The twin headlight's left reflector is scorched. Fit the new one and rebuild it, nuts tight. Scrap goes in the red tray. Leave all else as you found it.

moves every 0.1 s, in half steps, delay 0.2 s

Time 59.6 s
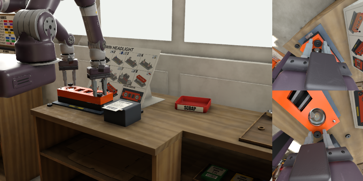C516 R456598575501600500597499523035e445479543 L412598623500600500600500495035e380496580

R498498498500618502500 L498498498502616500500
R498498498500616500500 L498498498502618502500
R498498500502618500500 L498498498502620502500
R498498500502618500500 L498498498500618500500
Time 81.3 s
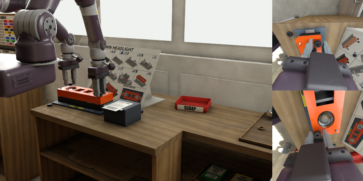C516 R456598575500600500570500572035e445479543 L412598623500600500587500549035e380496579

R498498498502618500500 L498498498500618500500
R498498498502616500500 L498498498500616500500
R498498500500616500500 L498498498502616500500
R498498500500618500500 L498498500502618500500
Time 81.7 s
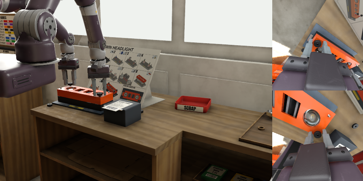C516 R456598575500600500600500491035e445479543 L412598623500600500593499463035e380496580

R498498498502618500500 L498498498502618502500
R500498498502618500500 L498498498502618502500
R500498498502618500500 L498498498500618500500
R498498498502618500500 L498498498500618500500
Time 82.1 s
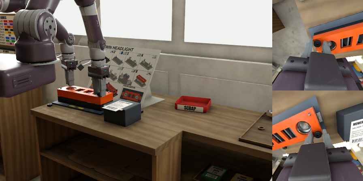C516 R456598575500600500556500417035e445479543 L412598623500600500530500405035e380496580

R498498500500618500500 L498498500502618500500
R498498500500618502500 L498498500502618500500
R498498498502616500500 L498498498502618500500
R498498498502616500500 L498498498502618500500
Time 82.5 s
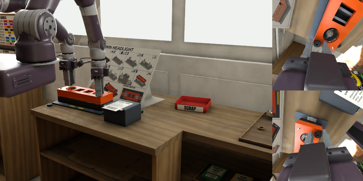C516 R456598575500600499470499405035e445479543 L412598623500600500444500417035e380496580

R498498498502620500500 L498498498502618500500
R498498498500618500500 L498498498500616500500
R498500498500616500500 L498498498500618500500
R498500500500598500500 L498498500502600500500
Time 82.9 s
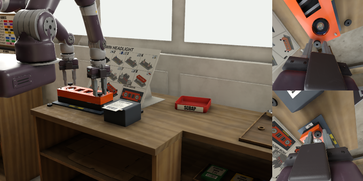C516 R456598575500600500407500463035e445479542 L412598623500600500400500491035e380496580

R498498500500552500500 L498498500502552500500
R498498498500516498500
hold
hold
